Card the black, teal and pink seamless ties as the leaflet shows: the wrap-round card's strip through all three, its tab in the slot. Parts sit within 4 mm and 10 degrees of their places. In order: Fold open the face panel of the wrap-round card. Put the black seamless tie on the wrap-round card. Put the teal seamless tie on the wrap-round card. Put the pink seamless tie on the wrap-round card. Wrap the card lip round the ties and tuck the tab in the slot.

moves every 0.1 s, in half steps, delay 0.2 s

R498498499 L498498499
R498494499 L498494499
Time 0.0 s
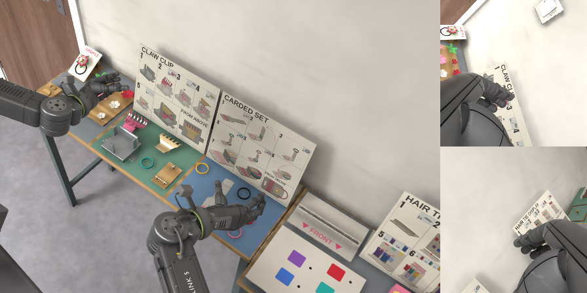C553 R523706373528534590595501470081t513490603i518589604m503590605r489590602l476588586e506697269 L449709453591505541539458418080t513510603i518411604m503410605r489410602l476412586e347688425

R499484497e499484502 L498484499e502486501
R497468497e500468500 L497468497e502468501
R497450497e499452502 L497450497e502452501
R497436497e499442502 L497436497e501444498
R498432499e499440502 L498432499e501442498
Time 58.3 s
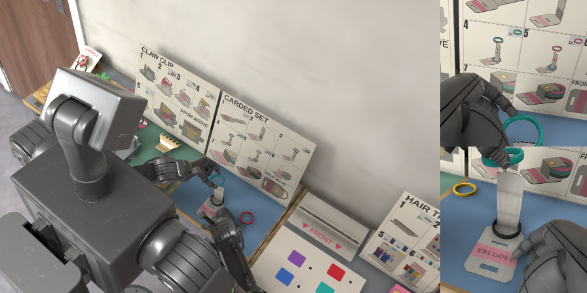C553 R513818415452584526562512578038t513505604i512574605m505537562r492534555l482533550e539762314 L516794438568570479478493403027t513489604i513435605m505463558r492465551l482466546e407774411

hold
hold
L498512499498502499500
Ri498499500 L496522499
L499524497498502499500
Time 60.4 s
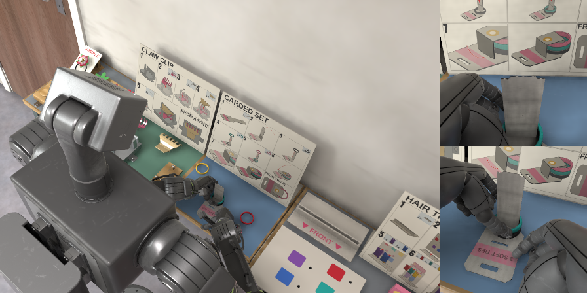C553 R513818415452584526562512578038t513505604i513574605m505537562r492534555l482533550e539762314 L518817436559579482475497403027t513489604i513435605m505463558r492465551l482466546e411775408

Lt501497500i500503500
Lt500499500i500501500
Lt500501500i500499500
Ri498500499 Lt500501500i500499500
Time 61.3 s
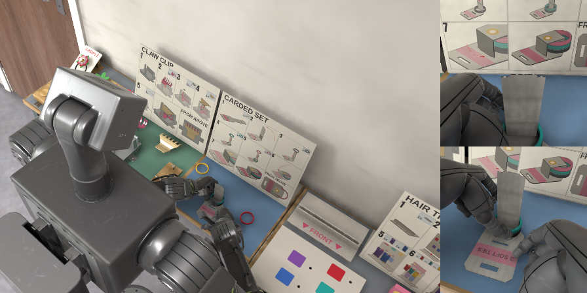C553 R513818415452584526562512578039t513505604i513574605m505537562r492534555l482533550e539762314 L518817436559579482475497403030t514491604i513433605m505463558r492465551l482466546e411775408

R510468491500508500500 L455470525m500500504r500502503l500500501
R522458480503518497500i501500501 L448468522500504500500r500501503l500500501
R540460465506530496500 L449478500499510504500l500501503
R554470455508540494500 L459490473497518508500m500500501e454486531
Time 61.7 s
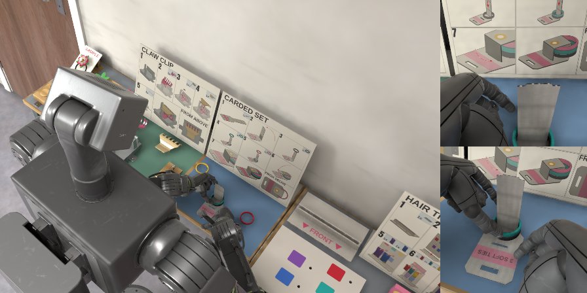C553 R514816414452584525562513577038t513504604i511574605m505537562r492534555l482533550e540761314 L514815438559579482475497403038t513495604i513426605m505463560r492466553l482466547e408774410

R562478447508546494500i501500500 L468502451496522511500
R566482444509548492500 L475508438496526511500
R566484444509548492500 L478510435494526513500
R561484447509546492500 L480514436494528513500
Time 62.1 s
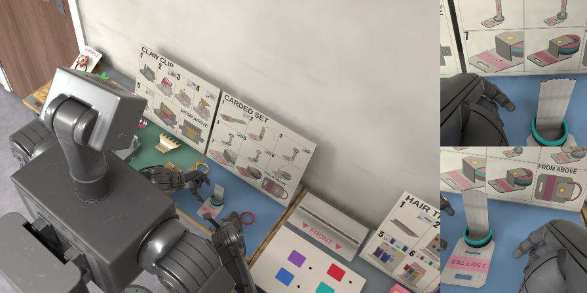C553 R521811408459584537576509564039t513504604i512574605m505537562r492534555l482533550e537760304 L507812436555580477468495405039t513496604i513426605m505463562r492466555l482467550e400772414

R552488454509540492500e467494455 L483520444494524511500
R542490464506534494500 L487526458497518508500
R527494477 L490528473
L492524487499506502500
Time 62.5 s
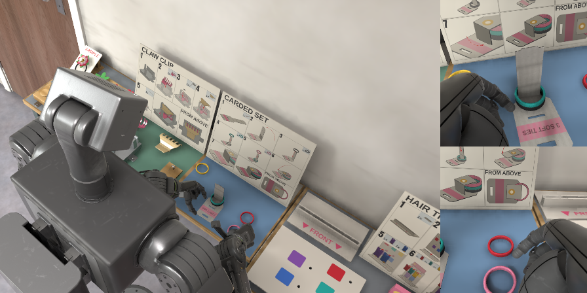C553 R531808400473583549590503544039t513504604i513574605m505537562r492534555l482533550e531759294 L503815426545583468456490411039t513496604i513426605m505463562r492466555l482467550e397771416

L494516494
L494510498
hold
hold
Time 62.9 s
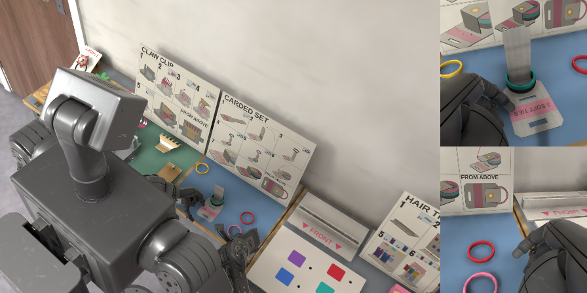C553 R535808398479583552593501536039t513504604i513574605m505537562r492534555l482533550e529759292 L502818422542584465452489413039t513496604i513426605m505463562r492466555l482467550e397771415

Li498501500
hold
R496510507t500502500i500498500
R493528519t500507500i501493500m500500499r500500499l500500499 Li497501500
R490544530t500502500i500498500m500500501r500500501l501500500
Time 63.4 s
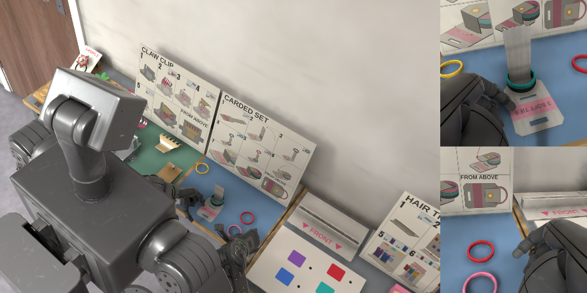C553 R535808397479583552594501535039t513504604i513574605m505537562r492534555l482533550e529759292 L502819422543584466451490413039t513496604i514425605m505463562r492466555l482467550e396771415

R487556538t500506500i500494500m500500499r500500499l500500499
R485554537t500499500i500502500m500500501r500500501l500500501
R487546532
R488532521i500503500 Li497501500
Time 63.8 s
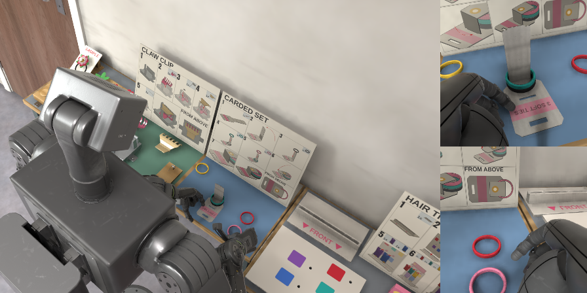C553 R534814401479583553593501535032t513508604i513570605m505537562r492534555l482533550e526763296 L502818422543584466451490413039t513496604i513425605m505463562r492466555l482467550e396771415

hold
hold
Rt499499500
Rt499506500i499495500 L498506499i497502499
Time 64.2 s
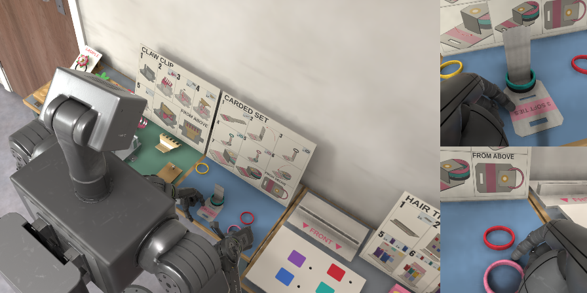C553 R532820406480583553593501536034t513508604i513571605m505537562r492534556l482533550e523766301 L502818422543584466451490413039t513496604i513426606m505463562r492466555l482467550e396771415

hold
Ri500495500
Ri500495500 Li497502500
Ri500495500
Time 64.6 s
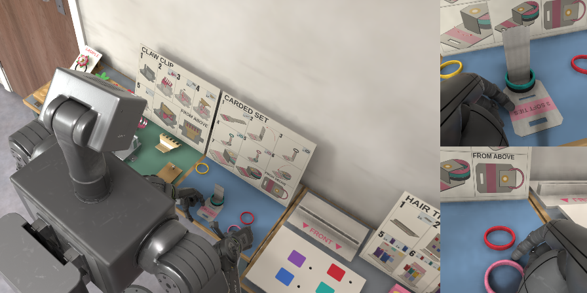C553 R532820406480583553594500535031t513510604i513571605m505537562r492534556l482533551e522766301 L502818422543584466451490413039t513496604i513425605m505463562r492466555l482467550e396771415

Rt499499500i500498500 Li497503500
Rt499504500i500495500m500500499r500500499l500500499 Li497503500
Rt500509499i501490499m500500497r500500497l501500498
hold
Rt499510499i500490499m500500497l501500498
Rm500500497r500500498l501500498
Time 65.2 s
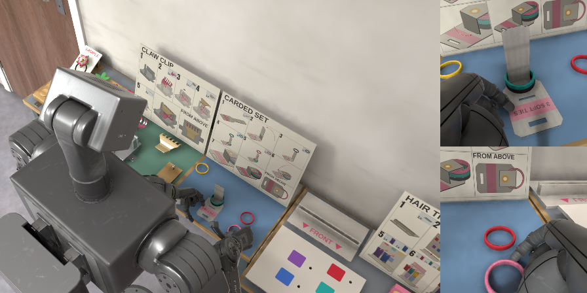C553 R532820406480583553593501535026t514513605i513567605m505537561r492534554l482533549e522766301 L502818422543584466451490414039t513496604i513425605m505463562r492466555l482467550e396771415

Rr500500498
Li497503501
Rm500500497r499500498l500500498
R500500500
R500478500502500501500t499507499i500493500r500500498l500500498e515492494 Li497503500
R499450504503496503500t499506499i500494500r500501498l500501499
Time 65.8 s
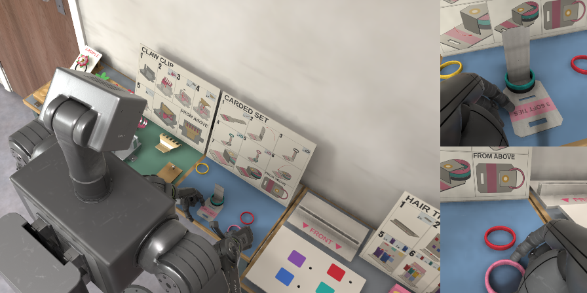C553 R532820406479583553593501536026t514514605i513567605m505537557r492534551l483533547e522766301 L502818422543584466451490414039t513496604i512426606m505463562r492466555l482467550e396771415

R494418517506490506500t500505499r500501499
R488398536509482510500i501495499m500500501 Li497503499
R476396564512476515500r500500501
R466404588515470518500t501505500m500500502l500500501
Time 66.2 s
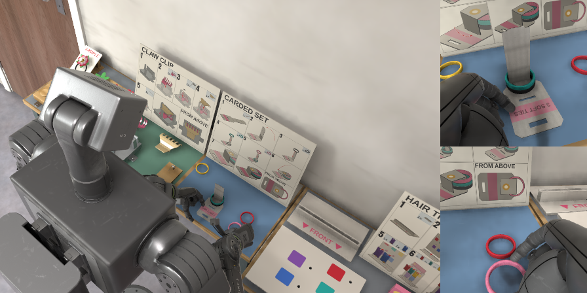C553 R532814406477581553593501537026t512514604i513567606m505537555r492535549l482533545e526765300 L502818422543584466451490413038t513496604i512426606m505463562r492466555l482467550e396771415

R457426606515470518500i500496500r500500501e545502583
R452448615516472516500t501504500r500500501e530508597 Li498503500
R455470605511478512500m500500501l500500501
R462486586508486509500r500500501
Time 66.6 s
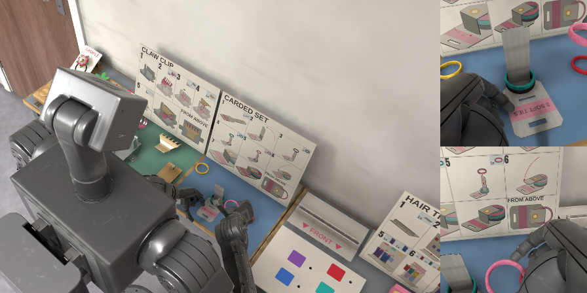C553 R529800416465576555587505548026t513513604i513567605m505537556r492535550l482534545e534764308 L502818422543584466451490413038t513496604i512426605m505463562r492466555l482467550e396771415

R475494555 Li498502500
hold
hold
hold
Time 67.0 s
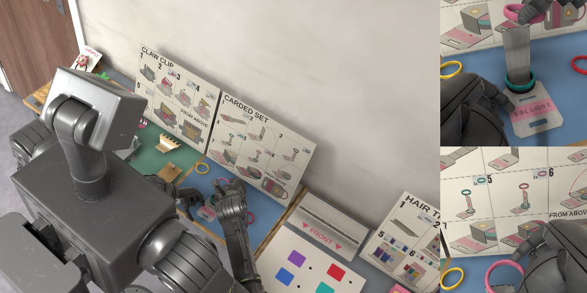C553 R522795433454570555581508558026t513513605i513567605m505537557r492535551l482534546e535765321 L502818422543584466451490414038t513496604i512426605m505463562r492466555l482467550e396771415

hold
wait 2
R499510497498498499500
R497520497496498499500
R494522500496498499500
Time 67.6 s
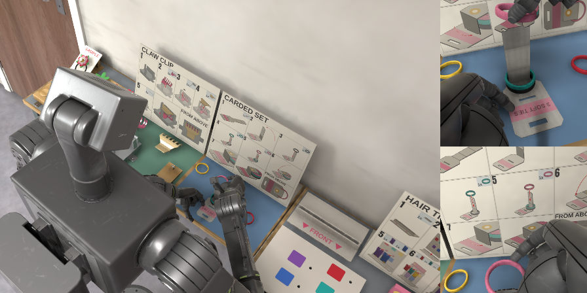C553 R521795435453570555581508559026t513513605i513567605m505537557r492535551l482534546e535766323 L502818422543584466451490414038t513496604i513426605m505463562r492466555l482467550e396771415

R490516503496498499500
R490512503494500494500
R493510502490500486500
R494512500488500481500
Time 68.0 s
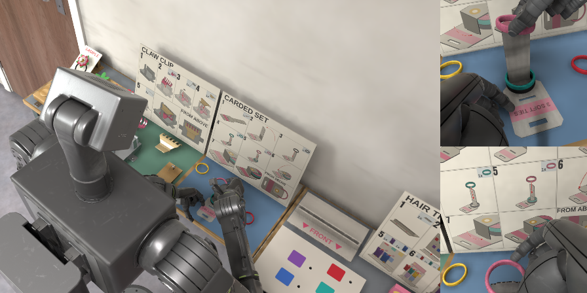C553 R520798435453571553580509559026t513513605i513567605m505537557r492535551l482534546e534766323 L502818422543584466451490413038t513496604i513426605m505463562r492466555l482467550e396771415

R494518500486500478500
R496534499489500483500
R497552497
R498566495
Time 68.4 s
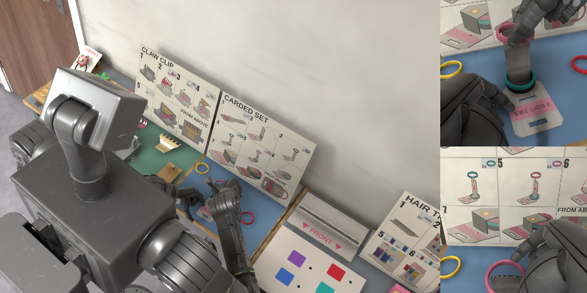C553 R520801435461579548581505559026t513513605i513567605m505537557r492535551l482534546e533767325 L502818422543584466451490414038t513496604i513426605m505463562r492466555l482467550e396771415

R496570494e484508499
R496560494
R495548496
R497528497
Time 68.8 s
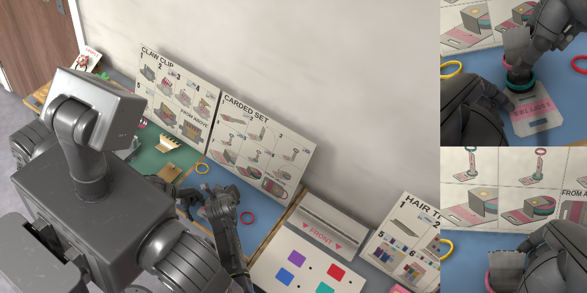C553 R519811434463581546581504559026t513513605i513567605m505537557r492535551l482534546e530769326 L502818422543584466451490414038t513496604i513426605m505463562r492466555l482467550e396771415

hold
R499504497 Li498502500
hold
hold
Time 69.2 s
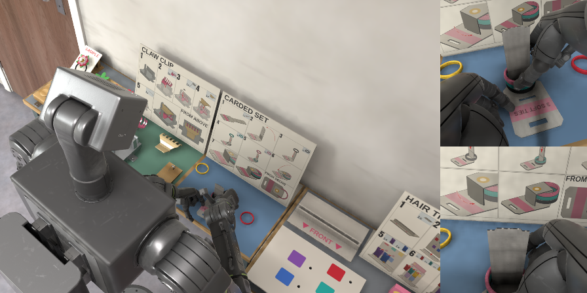C553 R519816434463581546581504559026t513513605i513567605m505537557r492535551l482534546e528769326 L502818422543584466451490414038t513496604i513426605m505463562r492466555l482467550e396771415

Rt500502500i500498500
Rt499500500i499500500
Rt500499500i500501500 Li497502500
Rt500498500i500502500
Rt500498500
hold
R508492494t500494500i500505500m500500501r500500501l500500501 L497502497
